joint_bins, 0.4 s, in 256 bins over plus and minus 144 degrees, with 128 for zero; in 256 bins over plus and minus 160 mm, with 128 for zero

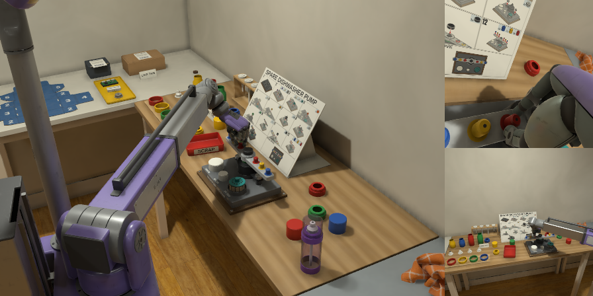R joints -58 91 273 -37 -92 90, 548 594 978, 0 0 -100, 84 -55 0, 0, tips 15 35 122, 16 64 122, 7 33 70, -7 29 64, -17 31 57. Torso joints 662. Base. Camera 105 -895 1856, 21 84 -50, 96 -27 -5

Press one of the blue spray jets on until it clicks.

128 128 128 128 128 128 28 128 122 128 128 131 128 127 130 138 127 129 136 127 129 136 128 128 128 128
